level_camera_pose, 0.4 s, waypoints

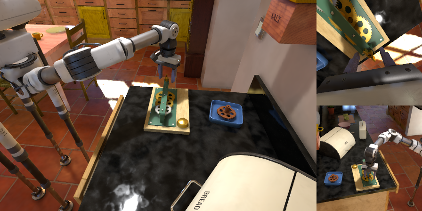R 41 444 725, 0 100 0, -84 0 54, 59. Base. Camera 546, 0 65 76, 100 0 0
R510611431500600500416500554059 B500500500

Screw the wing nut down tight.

R510610431500600500416500555060
